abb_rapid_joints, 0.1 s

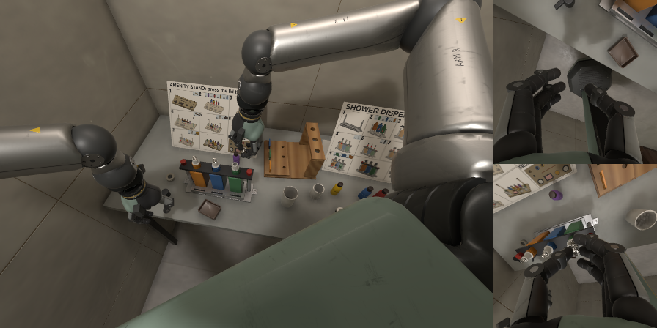R joints 110 46 -112 119 -71 4 -58, 489 -200 254, 10 8 -99, -77 -63 -12, 7, tips 0 -11 144, 23 7 145, 0 14 147, -23 10 145. L joints 105 26 -121 118 -63 1 -105, 437 119 173, 1 0 -100, -22 -98 -1, 30, tips 0 25 145, 23 -30 147, 0 -22 147, -23 -30 146. Torso joints 829. Base. Head -26 55. Camera 120 -32 745, 52 -25 -82, -43 -90 0
T_ROB_R: MoveAbsJ [109.6,46.2,-111.8,118.6,-71.1,4.2,-58.2], vmax, fine, tool0;
T_ROB_R: g_MoveTo 7.1;
T_ROB_R: Set_thumb [0.0,-11.3,144.1];
T_ROB_R: Set_index [23.0,6.7,144.9];
T_ROB_R: Set_middle [0.0,13.5,146.9];
T_ROB_R: Set_ring [-23.0,9.7,144.8];
T_ROB_L: MoveAbsJ [105.1,26.4,-120.6,117.7,-63.2,0.8,-104.7], vmax, fine, tool0;
T_ROB_L: g_MoveTo 29.6;
T_ROB_L: Set_thumb [0.0,24.9,144.7];
T_ROB_L: Set_index [23.0,-30.3,146.6];
T_ROB_L: Set_middle [0.0,-22.4,147.0];
T_ROB_L: Set_ring [-23.0,-30.2,146.3];
Set_torso [828.9];
Set_base [0.0,0.0,0.0];
Set_head [-25.6,55.0];

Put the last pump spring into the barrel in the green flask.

T_ROB_R: MoveAbsJ [109.5,43.8,-111.1,120.7,-69.4,2.9,-53.5], vmax, fine, tool0;
T_ROB_R: g_MoveTo 0.0;
T_ROB_R: Set_thumb [0.0,-6.1,141.3];
T_ROB_R: Set_index [23.0,6.9,144.8];
T_ROB_R: Set_middle [0.0,4.5,142.9];
T_ROB_R: Set_ring [-23.0,10.2,145.3];
T_ROB_L: MoveAbsJ [105.3,26.4,-120.5,117.8,-63.3,1.0,-104.6], vmax, fine, tool0;
T_ROB_L: g_MoveTo 29.9;
T_ROB_L: Set_thumb [0.0,24.8,144.8];
T_ROB_L: Set_index [23.0,-30.3,146.5];
T_ROB_L: Set_middle [0.0,-23.0,147.4];
T_ROB_L: Set_ring [-23.0,-30.3,146.2];
Set_torso [826.8];
